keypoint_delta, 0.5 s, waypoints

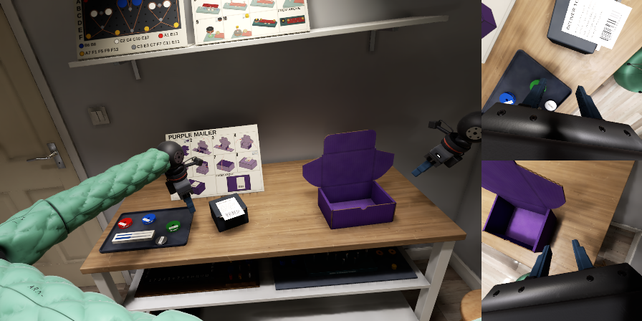R 548 503 786, -34 85 41, 82 6 57, 40. L -245 540 771, 7 99 12, 45 8 -89, 58. Base. Camera 675, -5 45 89, 99 11 0

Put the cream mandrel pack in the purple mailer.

R500500500500500500500500500 L318552509460497466515507483 B500500500
